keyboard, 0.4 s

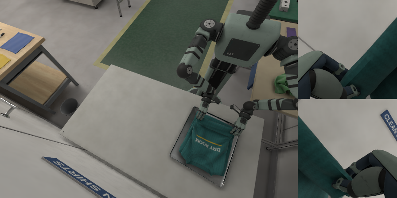R 288 950 327, -29 80 -53, -37 -60 -71, 1, tips 19 31 105, 18 46 107, 2 42 106, -11 39 102. L 475 950 223, -33 80 -50, 43 60 68, 3, tips 10 -26 104, 18 -42 105, 2 -42 107, -11 -41 103. Base. Camera 1859, -7 89 46, 100 8 0

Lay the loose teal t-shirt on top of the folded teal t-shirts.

R> d13 f21 w23 k1 x1 L> d15 f20 w23 x3
